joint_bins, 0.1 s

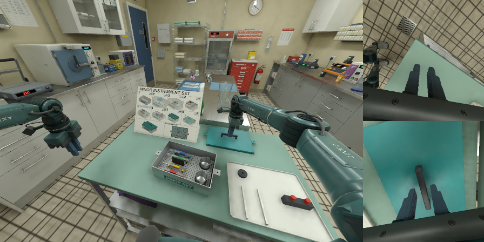R joints 80 39 -86 39 -93 82 -62, 598 -425 52, 0 0 -100, 88 -47 0, 28. L joints 103 44 -115 71 -76 78 107, 562 337 124, 1 0 -100, 99 -11 1, 16. Torso joints 430. Base. Camera 116 -20 517, 81 -18 -56, -22 -98 0

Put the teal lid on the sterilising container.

126 127 128 126 128 126 127 65 128 128 128 128 128 128 128 36 128 128 128 128
